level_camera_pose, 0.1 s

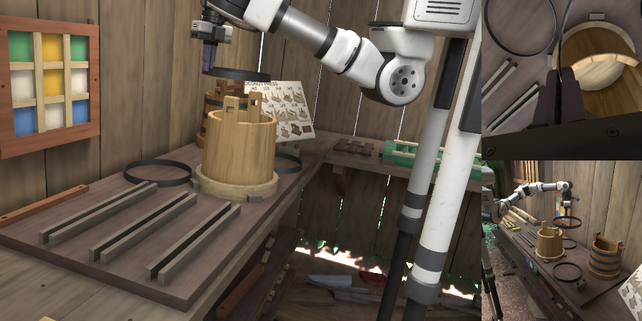R -88 79 1167, -5 100 -3, 81 6 59, 3. Base. Camera 430, 3 29 96, 100 -10 0
R478520542495600497581506559003 B500500500

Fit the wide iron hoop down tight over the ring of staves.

R479519540496600498591505542000
